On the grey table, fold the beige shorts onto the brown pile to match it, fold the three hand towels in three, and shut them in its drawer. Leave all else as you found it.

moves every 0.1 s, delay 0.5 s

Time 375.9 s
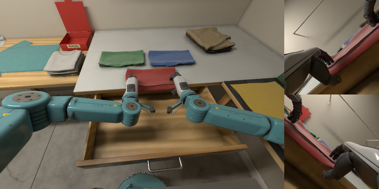C552 R539612352494579561493438578052t515514624i522580625m504581625e611579274 L488612350494579561508562422052t515486624i521420625m504419625e423571290 E495552

hold
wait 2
R500497501495500499500t500506500i500495500m500496500 L500498501495500500500t500494500i500505500m500505500e498493503
R500495503490500499500 L500495502490500499500e497489504
R500493504487500499500t500506500m500496500 L499494503488500499500i500505500m500505500e496488504
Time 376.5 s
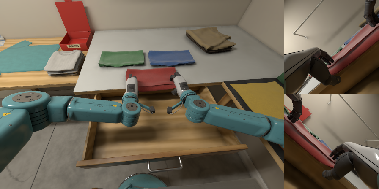C552 R539612352494579561493438578052t515514624i522580625m504581625e611579274 L488612349494579561508562422052t515486624i521420625m504419625e423571290 E495552

R500494503486500499500t500504500i500496500m500496500 L499494503486500499500t500496500i500505500m500505500
R499494503486500499500t500504500i500496500m500496500 L500494504486500499500t500496500i500505500m500505500
R499494504487500499500i500496500m500496500e497486515 L500495504486500498500i500505500m500505500
R500495504488500498500t500504500i500496500m500496500 L499496504488500499500t500496500i500505500m500505500
R500496504490500499500t500504500i500496500m500496500 L499496504491500499500t500496500i500505500m500505500
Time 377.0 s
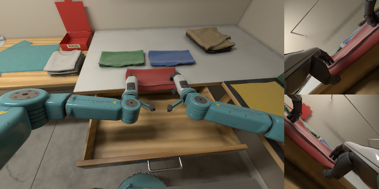C552 R540611353495584554492446584044t515518624i522577625m504578625e611576277 L488611350495584554508554416043t515482624i521424625m504423625e422568292 E495552

R499497504494500500500t500504500i500496500m500496500 L500497503495500499500t500496500i500505500m500505500
R499498503t500504500i500496500m500496500 L500498503t499495500i500505500m500505500
R500499503501500500500t500504500i500496500m500496500 L500499503t499495500i500505500m500505500
R500499503503500500500t500504500i500496500m500496500 L500499503502500500500t500495500i500505500m500505500
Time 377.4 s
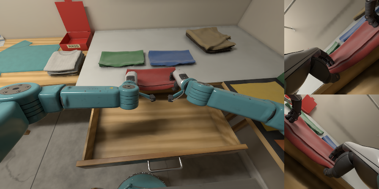C552 R539609353497593536491464593036t515522624i522572625m504573625e610571283 L488609350497593536509536407034t516478625i521429625m504429625e421563293 E495552

R500500503505500500500t500504500i500496500m500496500 L500499503505500501500t500495500i500506500m500506500
R500499502508500501500t500504500i500496500m500496500 L500499502508500501500t500495500i500506500m500506500
R500499501509500501500t500504500i500496500m500496500 L500498501510500501500t500495500i500506500m500506500
R500498501509500501500t500504500i500496500m500496500 L499499501510500501500t500494500i500506500m500506500e500501499
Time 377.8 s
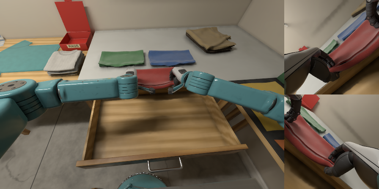C552 R539608354497596529491471595027t515526624i522568625m504569625e609570284 L488608352497596529509530405024t515473625i521435626m504434626e421562293 E495552

R499498501510500501500t500505500i500496500m500496500 L499499501509500501500t500494500i500506500m500506500
R500499500510500501500t499505500i500495500m500496500 L500499500509500501500t500493499i500507499m500507499
R500499499508500501500t499505500i500495500m500496500 L501499499508500501500t500496499i500509498m500508499
R500498499507500500500t499506500i500495500m500495500 L501498499507500500500t500497499i500509498m500508499
